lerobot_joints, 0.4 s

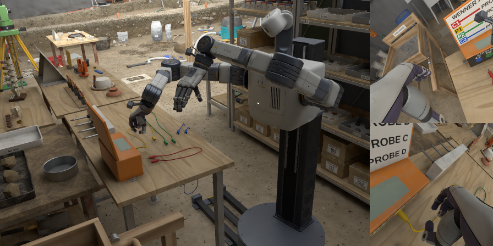R joints 94 57 -95 100 63 -104 125, 561 -388 903, 8 9 -99, 10 -99 -8, 13, tips 17 27 107, 18 67 108, 6 44 75, -10 41 66, -22 39 60. L joints 120 6 -86 93 83 -93 87, 491 -95 1108, 0 0 -100, -100 0 0, 96, tips 15 12 123, 21 -106 124, 4 -106 125, -13 -107 122, -28 -104 102. Torso joints 599. Base. Camera 1257 889 1600, -55 -73 -42, -78 63 -7
{"right_j1.pos": 94.0, "right_j2.pos": 57.5, "right_j3.pos": -94.6, "right_j4.pos": 99.6, "right_j5.pos": 62.5, "right_j6.pos": -103.7, "right_j7.pos": 125.1, "right_grip.pos": 13, "right_thumb_x.pos": 17.0, "right_thumb_y.pos": 27.4, "right_thumb_z.pos": 106.8, "right_index_x.pos": 17.6, "right_index_y.pos": 67.1, "right_index_z.pos": 107.9, "right_middle_x.pos": 6.4, "right_middle_y.pos": 43.7, "right_middle_z.pos": 74.6, "right_ring_x.pos": -9.8, "right_ring_y.pos": 40.7, "right_ring_z.pos": 66.0, "right_little_x.pos": -21.5, "right_little_y.pos": 39.3, "right_little_z.pos": 59.6, "left_j1.pos": 119.5, "left_j2.pos": 5.6, "left_j3.pos": -86.4, "left_j4.pos": 92.7, "left_j5.pos": 82.7, "left_j6.pos": -93.1, "left_j7.pos": 86.8, "left_grip.pos": 100, "left_thumb_x.pos": 15.0, "left_thumb_y.pos": 12.0, "left_thumb_z.pos": 123.1, "left_index_x.pos": 21.1, "left_index_y.pos": -105.6, "left_index_z.pos": 124.2, "left_middle_x.pos": 4.0, "left_middle_y.pos": -106.2, "left_middle_z.pos": 125.3, "left_ring_x.pos": -12.6, "left_ring_y.pos": -106.9, "left_ring_z.pos": 121.5, "left_little_x.pos": -28.2, "left_little_y.pos": -104.4, "left_little_z.pos": 102.2, "t1.pos": 599.0, "forward.pos": 0.0, "left.pos": 0.0, "turn_left.pos": 0.0}

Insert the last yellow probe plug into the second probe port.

{"right_j1.pos": 94.1, "right_j2.pos": 59.5, "right_j3.pos": -94.6, "right_j4.pos": 101.7, "right_j5.pos": 61.8, "right_j6.pos": -102.3, "right_j7.pos": 122.5, "right_grip.pos": 14, "right_thumb_x.pos": 17.1, "right_thumb_y.pos": 27.3, "right_thumb_z.pos": 106.7, "right_index_x.pos": 17.1, "right_index_y.pos": 67.6, "right_index_z.pos": 108.9, "right_middle_x.pos": 6.4, "right_middle_y.pos": 43.5, "right_middle_z.pos": 74.1, "right_ring_x.pos": -9.8, "right_ring_y.pos": 40.7, "right_ring_z.pos": 66.2, "right_little_x.pos": -21.4, "right_little_y.pos": 38.8, "right_little_z.pos": 59.2, "left_j1.pos": 119.6, "left_j2.pos": 5.5, "left_j3.pos": -86.4, "left_j4.pos": 92.7, "left_j5.pos": 82.7, "left_j6.pos": -93.2, "left_j7.pos": 86.8, "left_grip.pos": 100, "left_thumb_x.pos": 15.0, "left_thumb_y.pos": 12.0, "left_thumb_z.pos": 123.1, "left_index_x.pos": 21.1, "left_index_y.pos": -105.6, "left_index_z.pos": 124.2, "left_middle_x.pos": 4.0, "left_middle_y.pos": -106.2, "left_middle_z.pos": 125.3, "left_ring_x.pos": -12.6, "left_ring_y.pos": -106.9, "left_ring_z.pos": 121.5, "left_little_x.pos": -28.2, "left_little_y.pos": -104.3, "left_little_z.pos": 102.2, "t1.pos": 599.0, "forward.pos": 0.0, "left.pos": -0.1, "turn_left.pos": 0.0}
